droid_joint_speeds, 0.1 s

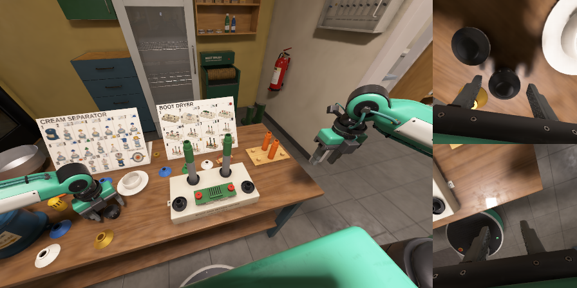R joints 94 96 -79 131 -80 101 -134, 353 -453 249, 0 0 -100, -18 -98 0, 50. L joints 98 62 -119 118 83 -69 87, 479 316 48, -1 0 -100, 50 -87 -1, 74. Torso joints 548. Base. Head -15 42. Camera 134 -22 616, 72 -19 -67, -26 -97 0

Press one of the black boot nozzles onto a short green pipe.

[0.00, 0.00, 0.00, 0.00, 0.00, 0.00, 0.00, 0.54, -0.05, -0.02, -0.04, -0.03, -0.06, 0.07, 0.01, 0.32, 0.000, 0.000, 0.000, 0.00, 0.00, 0.00]
